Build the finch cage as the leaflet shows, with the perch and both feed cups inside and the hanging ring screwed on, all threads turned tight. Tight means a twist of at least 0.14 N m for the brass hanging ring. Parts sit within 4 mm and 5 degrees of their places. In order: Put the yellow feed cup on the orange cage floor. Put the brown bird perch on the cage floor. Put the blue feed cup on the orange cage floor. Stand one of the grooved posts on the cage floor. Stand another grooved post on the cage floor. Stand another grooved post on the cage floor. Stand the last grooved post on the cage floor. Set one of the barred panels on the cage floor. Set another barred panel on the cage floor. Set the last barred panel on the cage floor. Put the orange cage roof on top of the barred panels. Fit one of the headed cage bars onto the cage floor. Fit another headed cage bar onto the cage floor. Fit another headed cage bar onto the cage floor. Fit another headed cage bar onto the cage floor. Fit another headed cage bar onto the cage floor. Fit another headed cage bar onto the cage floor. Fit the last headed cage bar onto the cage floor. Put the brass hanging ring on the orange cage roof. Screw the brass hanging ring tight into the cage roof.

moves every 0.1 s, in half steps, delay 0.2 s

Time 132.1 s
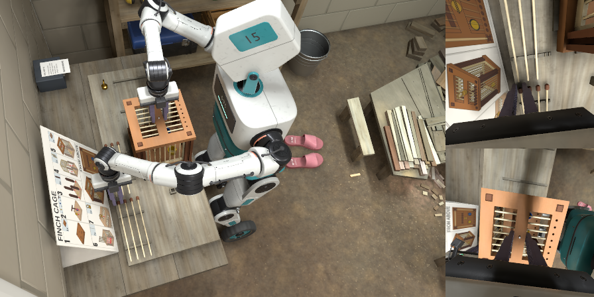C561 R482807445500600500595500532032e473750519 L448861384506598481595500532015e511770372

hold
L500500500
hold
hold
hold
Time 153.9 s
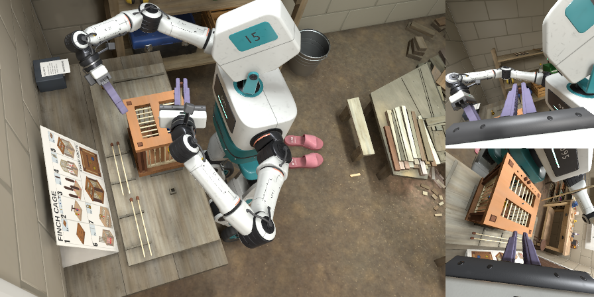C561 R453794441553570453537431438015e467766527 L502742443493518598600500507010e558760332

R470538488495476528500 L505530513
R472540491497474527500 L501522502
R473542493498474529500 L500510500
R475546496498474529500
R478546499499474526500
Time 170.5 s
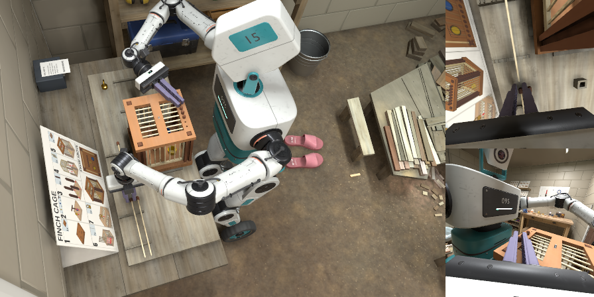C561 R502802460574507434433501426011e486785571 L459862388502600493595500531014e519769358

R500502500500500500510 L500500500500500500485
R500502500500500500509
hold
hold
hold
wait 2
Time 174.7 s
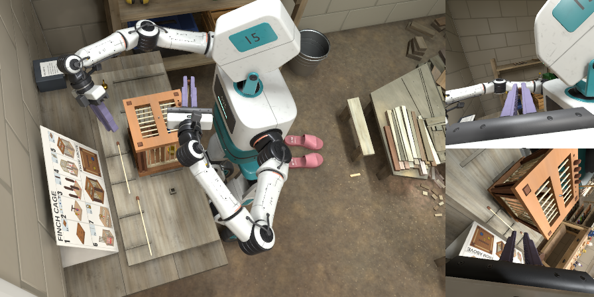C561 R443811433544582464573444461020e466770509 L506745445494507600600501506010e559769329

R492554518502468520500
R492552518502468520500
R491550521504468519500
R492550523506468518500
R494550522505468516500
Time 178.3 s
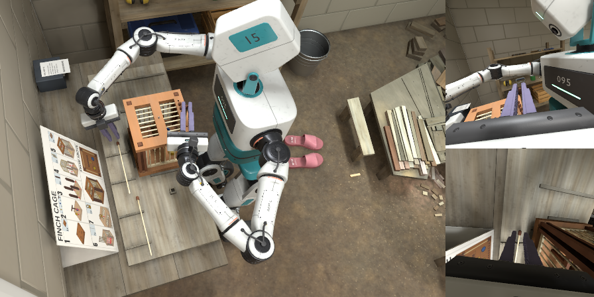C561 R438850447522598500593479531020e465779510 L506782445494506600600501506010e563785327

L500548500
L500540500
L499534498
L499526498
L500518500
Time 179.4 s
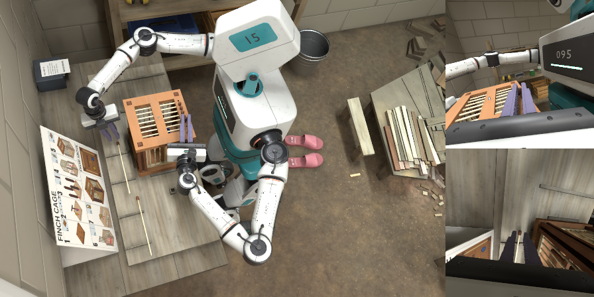C561 R438850447522598500593479531020e465779510 L506799445494507600600501506010e565793327

R507532500 L500518500
R504528500 L500514500
R504524502 L500508500
R504520502
R504518502
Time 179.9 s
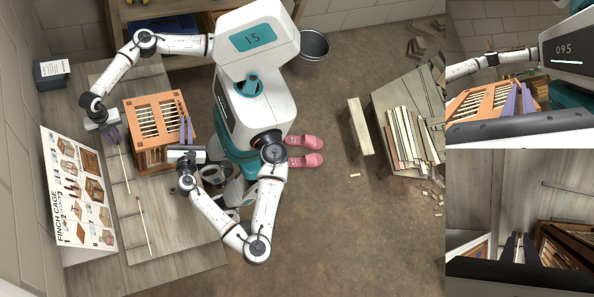C561 R440857447522598500593479531020e465782510 L506802445494507600600501506010e565795327

R503514501
hold
hold
hold
R500500500500500500480 L500500500500500500510
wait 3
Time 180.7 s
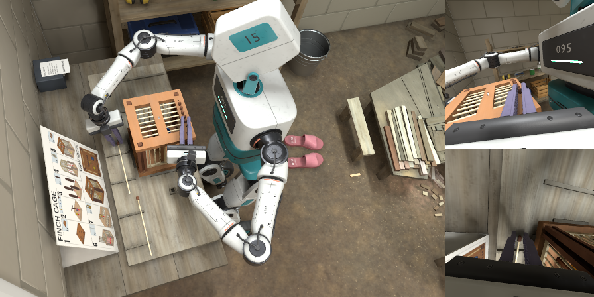C561 R440860448522598500593479531020e465784511 L506802445494507600600501506010e565795327

hold
hold
hold
hold
hold
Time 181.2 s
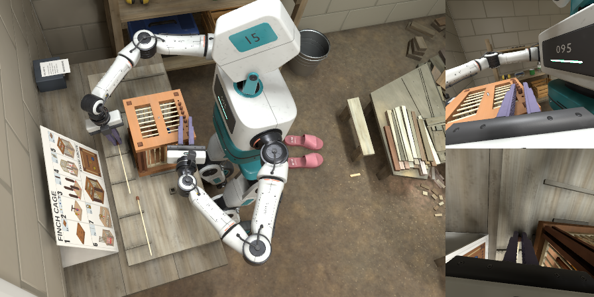C561 R440860448522598500593479531011e465784511 L506802445494507600600501506020e565795327

R500480500 L501486486497500499500
R497460499499502498500 L499474470495498499500
R484444493495512496500 L496474456485498497500
R471436487491524496500 L489480444474498494500
R468428481489530493500 L480486438465498492500
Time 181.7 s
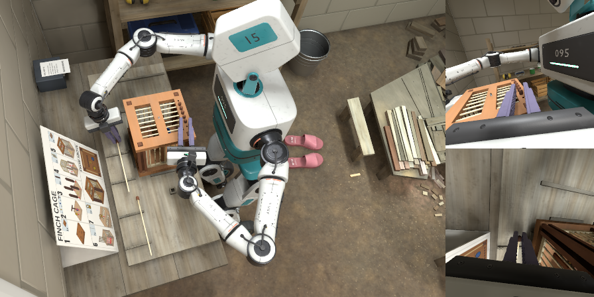C561 R440855447523597499593479529011e465782511 L506799441493510599600501507020e567792326

R474420478490532490500 L479492436464498493500
R487416477490534487500 L476498435465496492500e499456503
R501414478491534484500 L474502434465496492500e489462504
R513416486493532481500 L472510435463496492500e482464506
R520418486495530480500 L468520437463496492500e474468508
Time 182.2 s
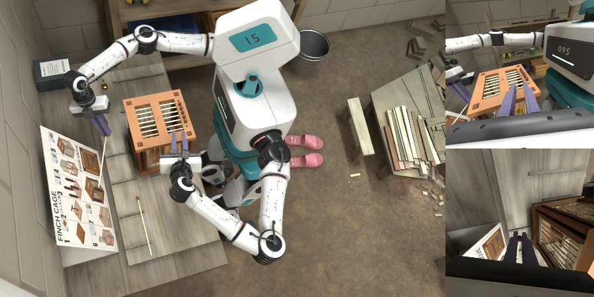C561 R434833442529594482596471503011e465776509 L500796423492542591599497510020e570780326

R528426488497530479500 L464532442464496493500
R532426491497530479500 L461542449464494493500
R534430494498530476500 L460552459465494492500
R535434496499528475500 L460558467465494492500
R536438498501528474500 L460562470463494492500
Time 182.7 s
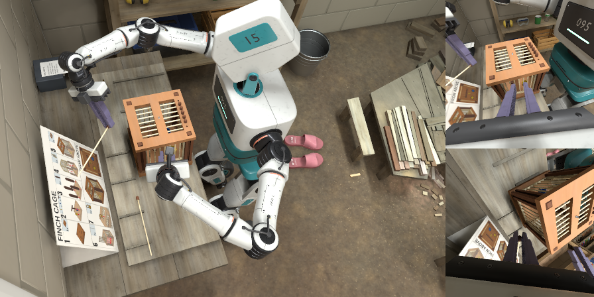C561 R440811439539586468585453477011e466769512 L490804407493570571598494516020e563772328

R538438499503528473500e505480525 L461564472463494492500
R538442499503526473500 L461564476464494493500
R537444500504526475500 L461566476465496495500
R538446501504526475500 L461566476462496494500
R537448504505526472500 L464566477462494494500
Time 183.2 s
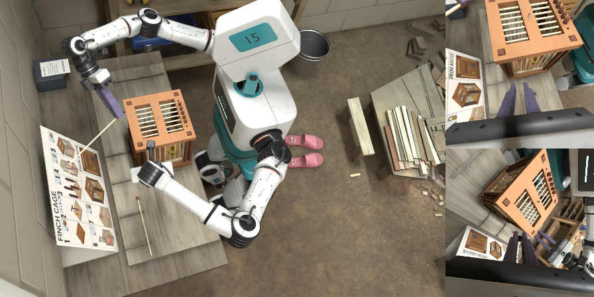C561 R451794438549576458563436456011e467764518 L479822400496590543597493523020e549767334

R538450506505526472500 L464564477465494495500
R537452504505526472500 L463566475465496495500
R535452505506526474500 L465566476463496496500e441490553
R535454508507524473500 L469562479466496497500
R536456509506524471500 L479550484476496498500
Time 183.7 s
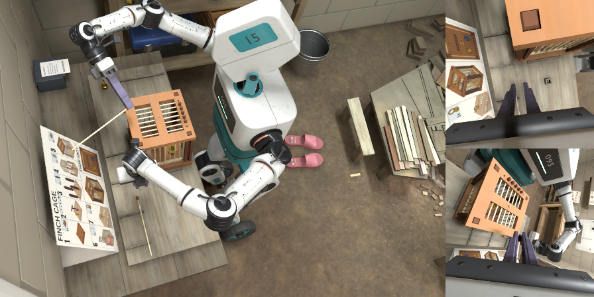C561 R461780439555565447531426441011e469762528 L469840393501600509596496529020e533765345

R536456507506524471500 L492540491486498499500
R536456509506524471500 L498522497
R536458509506524471500 L500508500
R534460510505524472500
R533462513505522472500
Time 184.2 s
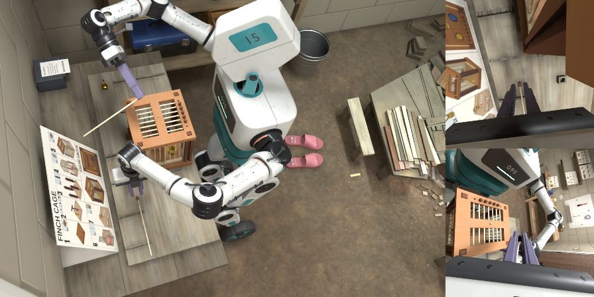C561 R471768441557554438496426432011e472761539 L465851390502600493595500532020e524765354

R531462514505522469500
R531462514505522469500e523494544
R532464516505522469500
R531466517505522469500
R529468518504520470500
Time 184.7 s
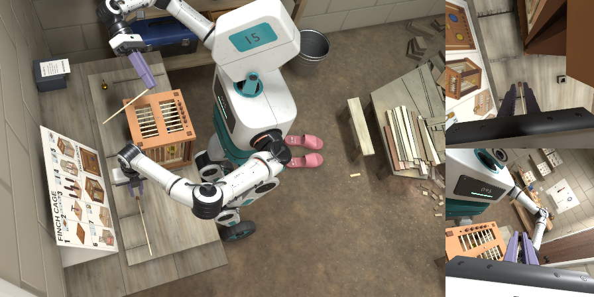C561 R480757445555541427461436434011e477760551 L465851390502600493595500532020e524765353

R530468520504520470500
R531468521505520469500
R529468522504520470500
R527470523503520468500
R527472526503520468500
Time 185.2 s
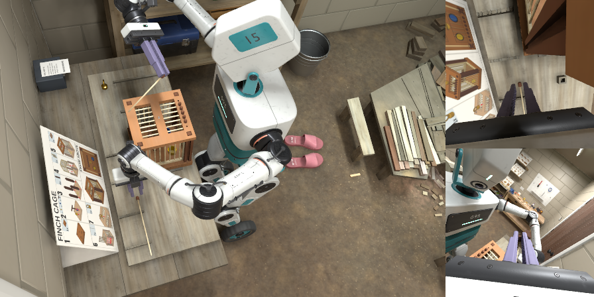C561 R488748450550529418432455443011e486762564 L465851390502600493595500532020e524765353

R526474529502518467500
R525478532500518468500
R522482534500518468500
R521486536500516468500
R516498535498516469500
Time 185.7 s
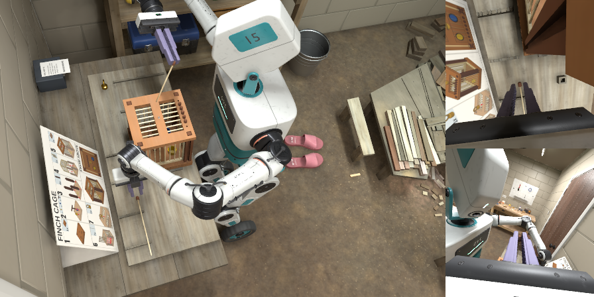C561 R496741458540516410412480458011e496767576 L465851390502600493595500532020e524765353

R510510529498514473500
R505524516500508484500
R500530504
R500522500
R500508500
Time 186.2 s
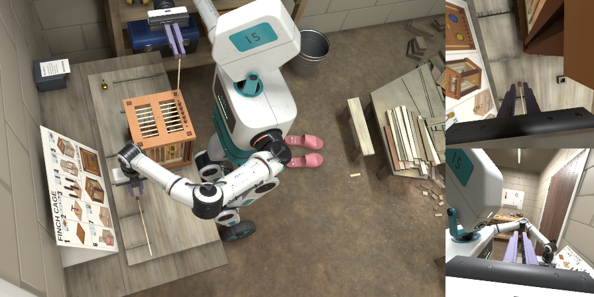C561 R499744465531507405405500469011e508777586 L465851390502600493595500532020e524765353

hold
hold
hold
R502504499
R503510501502500499500
R501512502
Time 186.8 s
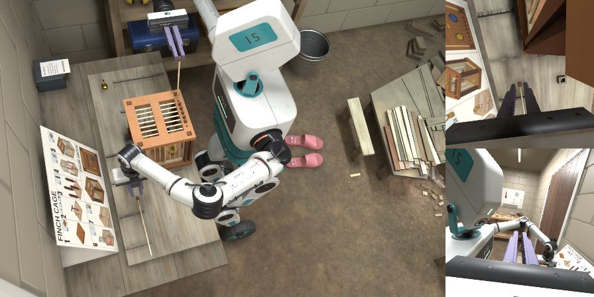C561 R499745465531507405405500469011e509778586 L465851390502600493595500532020e524765353

R500512500
R500512500
R500510500
R500506500
hold
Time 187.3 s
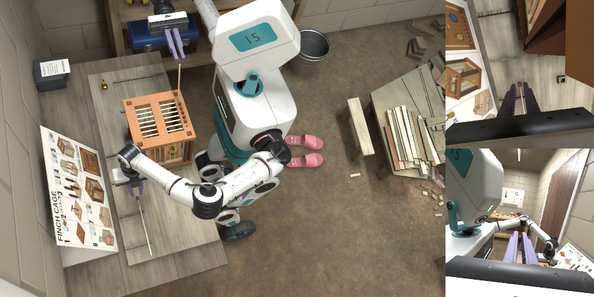C561 R499749465531507405405501469011e510780587 L465851390502600493595500532020e524765353

hold
R500518500
R500540500
R500562500
R500578500
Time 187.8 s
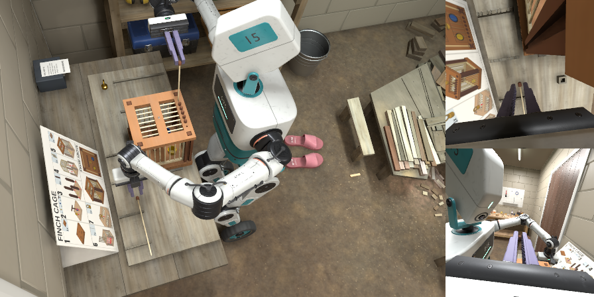C561 R499752465531508405405501469011e510780587 L465851390502600493595500532020e524765353

R500586500
R500588500
R501580502
R501572502e516514504
R500568500e513512502
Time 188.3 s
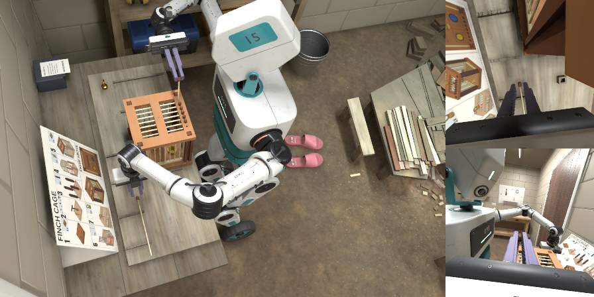C561 R499774465531507405405501469011e517786590 L465851390502600493595500532020e524765353

R499564498e506510499
R500556500
R500548500
R500540500
R500534500
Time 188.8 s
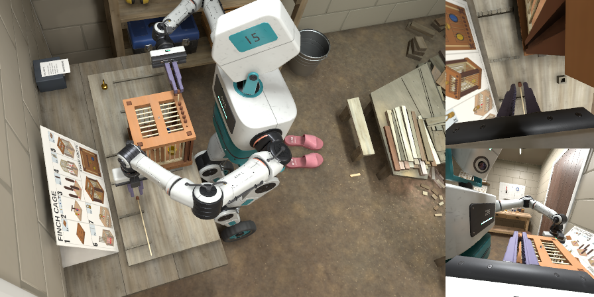C561 R499791465531507405405501469011e520789591 L465851390502600493595500532020e524765353

R500526500
R500518500
R500510500
hold
hold
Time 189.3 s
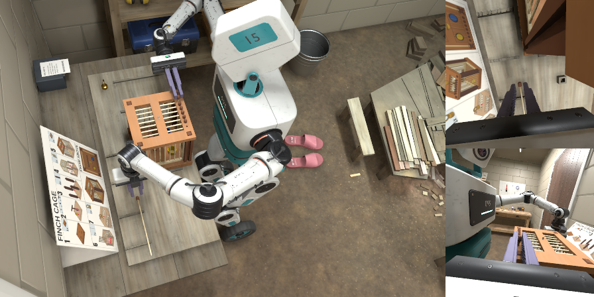C561 R499798465531507405405501469011e520789591 L465851390502600493595500532020e524766353

hold
R500508500 L500514500
R500516500 L498528501
R500518500 L498532501
R500514500 L500530500
R500508500 L500524500
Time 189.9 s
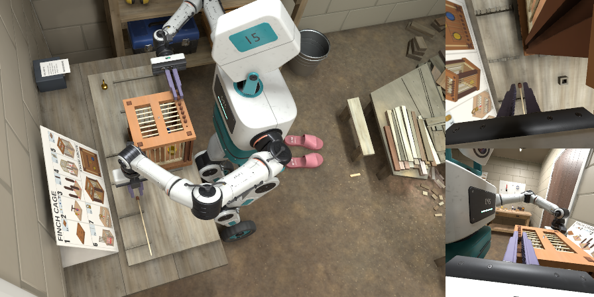C561 R499800465531507405405501469011e520789591 L465854390502600493595500532020e523767354

L500520500
L502518499
L500514500
L500508500
hold
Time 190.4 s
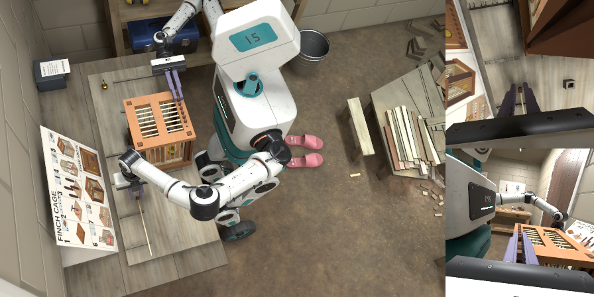C561 R499802465531507405405501469011e520789591 L465860390502600493595500532020e522770354

hold
hold
R500502500500500500510 L498500501500500500479
R500502500500500500509
L500500500
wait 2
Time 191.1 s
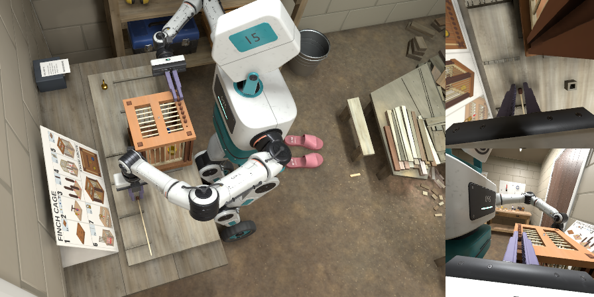C561 R499802465531507405405501469011e520789591 L465861390502600493595500532020e522771354

hold
hold
hold
R498498501500500500526 L500496500
R494486513 L500480500
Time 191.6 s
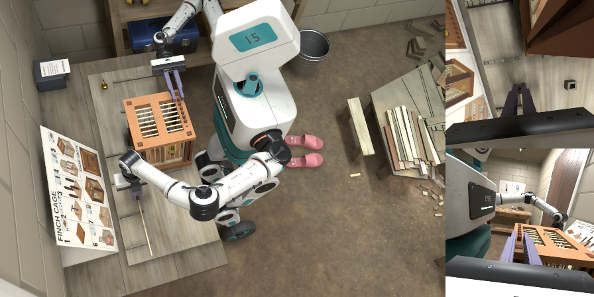C561 R499802465531507405405501469020e520789591 L465861390502600493595500532010e522771354

R484474528504498502500 L501462502503500501500
R461480536511494507500 L509448508510502501500
R440492540520488514500 L521438516520504502500
R425500541526486517500 L528424521528506505500
R416506542527484519500 L537412525533506504500
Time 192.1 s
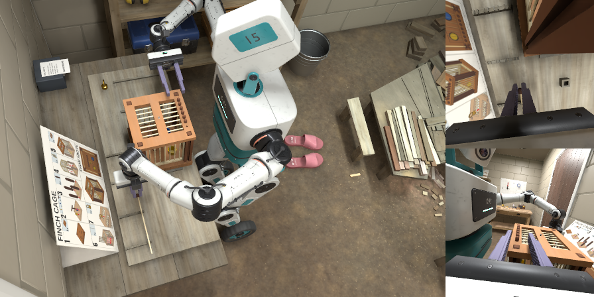C561 R495799470533512406406500467046e521789591 L466854391501600497595500531010e525768352

R413512541525484520500 L541404527534508503500
R414516538526484522500 L540404525535508505500
R414518538527484523500e437456458 L541404523537508504500
R415518537527486523500 L540402521537508504500
R415522537526486524500 L535400521535508505500
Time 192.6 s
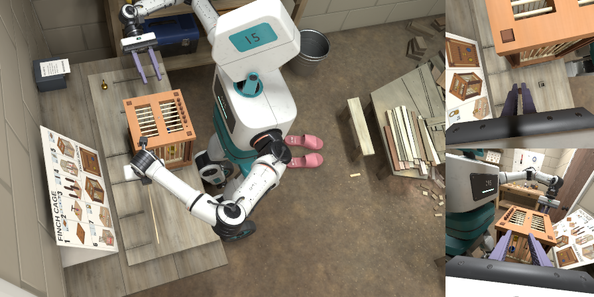C561 R472800482541540418412493453046e503781584 L476830398497596526597497524010e541764339

R417526536526486524500 L535400524535506505500e545498481
R419530535526488524500 L535400524535506505500
R420532533527488526500 L534398527535506505500
R424538532528488525500 L531398530537506504500
R428546532528490525500 L530400531537506504500
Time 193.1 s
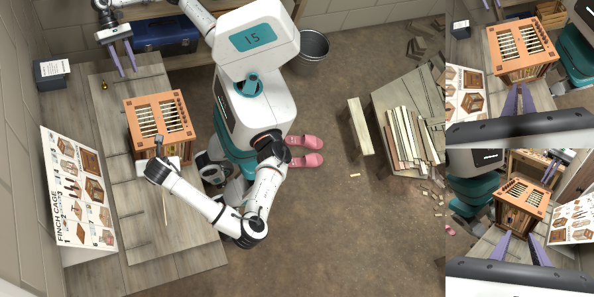C561 R449806493539567437421488439046e489771571 L486802404495582557599495516010e555765332

R438558529529492527500 L530402536535506505500
R451564526529492527500 L529402541535506505500
R461568529528492525500 L530404547538504506500
R468570532528494525500e502494499 L529406550538502506500e515502494
R468566537530496524500 L529410557537502504500e512498497
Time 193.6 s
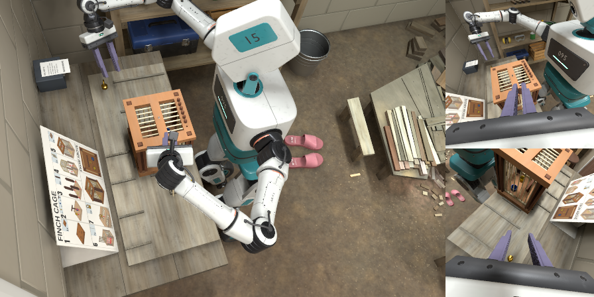C561 R432819501525588461430488429046e481768561 L495774413495558581599496509010e560766330

R464558542531496521500 L529414562535502505500
R456552544531496521500 L528420565536502507500
R457548541530496520500 L527428567536502507500
R470542529521498513500 L525448567535500505500
R485536513511500507500 L520472558530500504500
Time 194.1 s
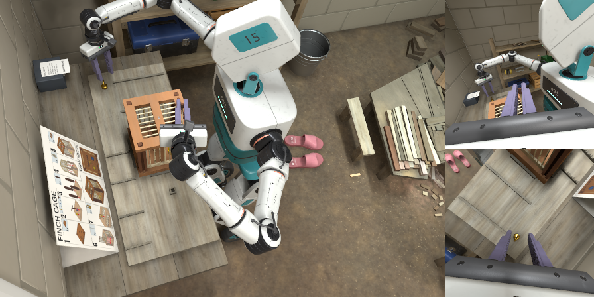C561 R422836512507599489436496423046e480767560 L503749429494527596600498506010e563766329

R494520506505500504500 L513502534517500502500
R498506501 L506522510
L502520499
L499508498
hold
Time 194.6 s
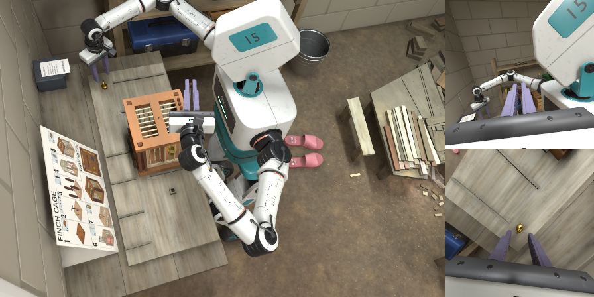C561 R417844516500600500437500423046e479768558 L507744441494506600600499506010e563771328

hold
hold
L500506500499500503500
L502510499
L502512499
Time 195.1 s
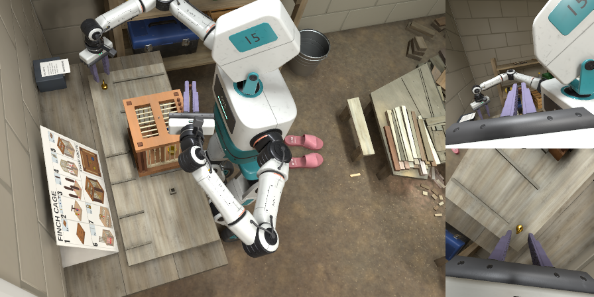C561 R417844516500600500437500423046e479768558 L507745441494507600600500506010e563771328

L500512500
L499512498
L499510498
hold
hold
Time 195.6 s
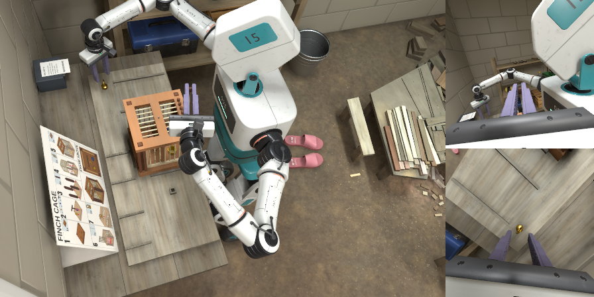C561 R417844516500600500437500423046e479768558 L507749441494507600600501506010e563773328

hold
L500518500
L500540500
L500562500
L500578500
L500586500
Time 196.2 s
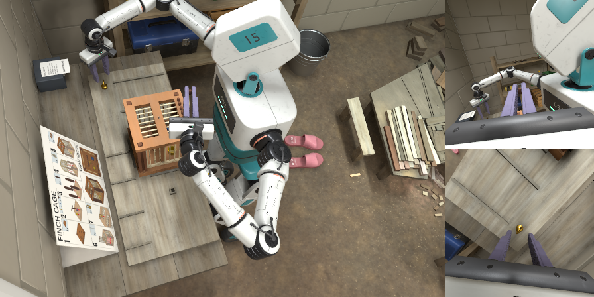C561 R417844516500600500437500423046e479768558 L507753441494507600600501506010e564775327

L500586500
L500580500
L503574501
L500568500
L500562500
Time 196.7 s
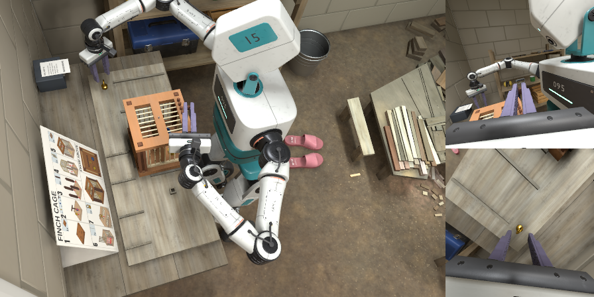C561 R417844516500600500437500423046e479768558 L507776441494506600600501506010e568785326

L500556500
L500548500
L500540500
L500534500
L500526500
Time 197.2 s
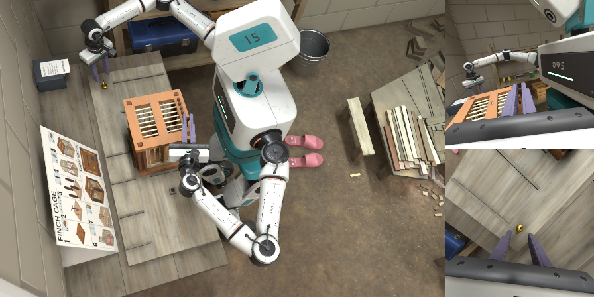C561 R417844516500600500437500423046e479768558 L508792441494507600600501506010e569791326

L500518500
L500510500
hold
hold
hold
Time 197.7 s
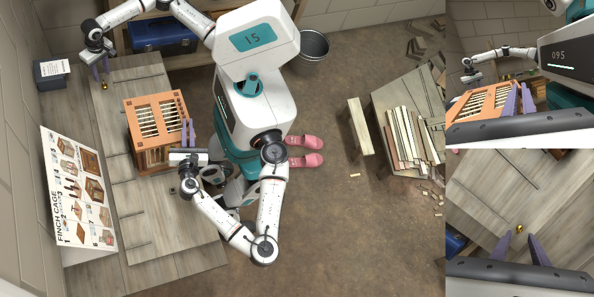C561 R417844516500600500437500423046e479768558 L508799441494507600600501506010e570793326

R502518499 L500506500
R502534499500502500500 L500514500
R500544500 L500518500
R500546500 L500516500
R500548500 L500510500
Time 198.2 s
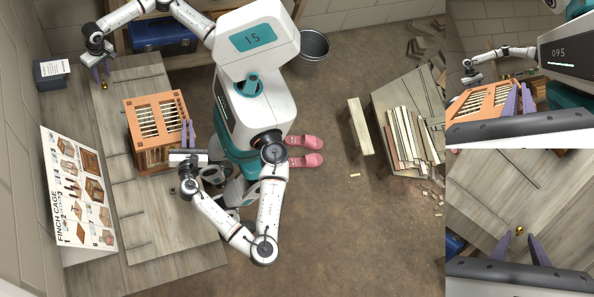C561 R417849516500600500436500423046e479769558 L508800441494507600600501506010e570794326

R500544500
R500536500
R500528500
R500514500
R500504500
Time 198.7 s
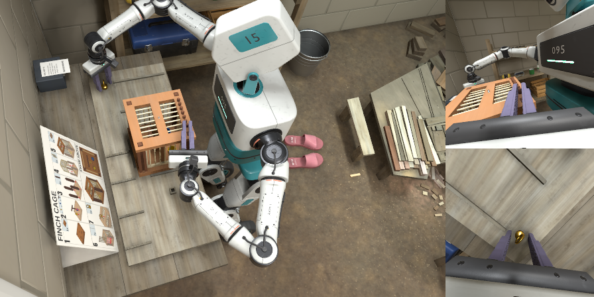C561 R418860516500600500436500423046e477774558 L508802441494507600600501506010e570795326

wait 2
R500500500500500500460 L500500500500500500510
R500500500500500500460
R500500500500500500460
hold
R500500500500500500460
hold
